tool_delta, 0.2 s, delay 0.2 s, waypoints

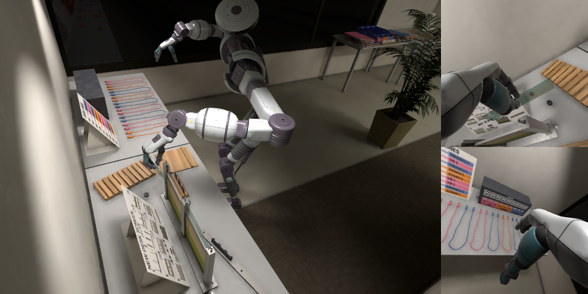R -349 799 2010, 0 100 0, -100 0 -5, 119, tips 21 -14 152, 30 130 154, 6 130 154. L -238 868 925, 0 100 -4, 84 2 54, 1, tips 22 -47 152, 30 -68 154, 6 -69 154. Base. Camera 1150, 5 63 78, 100 -8 0

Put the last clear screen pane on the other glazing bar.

R500500500500500500500t500500500i500500500m500500500 L418531442500499507499t502485495i499511496m500503498 B500500500
